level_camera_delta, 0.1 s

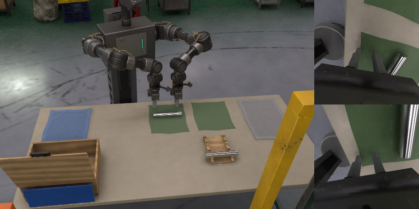R 2 1235 1527, 0 100 0, 10 0 -99, 31. L 146 1234 1539, 0 100 0, 10 0 -100, 32. Base. Camera 1259, 1 63 78, 100 -1 0

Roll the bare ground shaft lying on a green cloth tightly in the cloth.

R500506500500500500500 L500508500500500500500 B500500500
